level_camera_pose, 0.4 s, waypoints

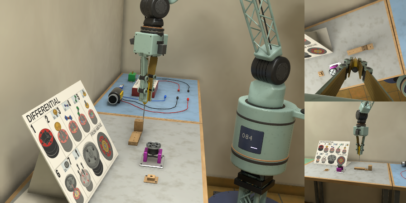R 3 394 1452, -3 100 -5, 51 6 86, 21. Base. Camera 584, 2 28 96, 100 -7 0
R501598613497600495551506586021 B500500500

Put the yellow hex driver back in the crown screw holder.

R497599631494600494499506600000
